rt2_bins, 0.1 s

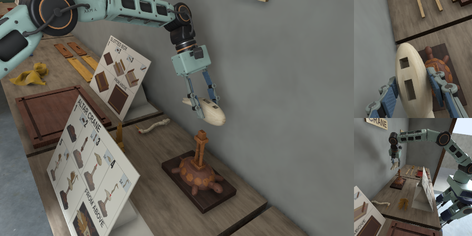R 714 -67 274, 10 -51 -86, -99 5 -14, 52. Base. Camera 188 -550 691, 54 64 -55, 79 -61 6

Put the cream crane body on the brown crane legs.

0 128 128 128 128 128 128 175 128 128 128
